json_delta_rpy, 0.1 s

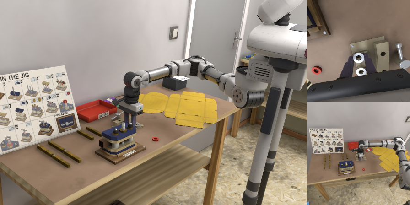R 717 146 843, 0 0 -100, 98 -17 0, 30. Base. Camera -56 1377 1547, 44 -82 -37, -86 -50 9

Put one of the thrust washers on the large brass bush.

{"arm": {"position": {"x": -0.8, "y": 1.9, "z": 12.7}, "grip": 0.00}}
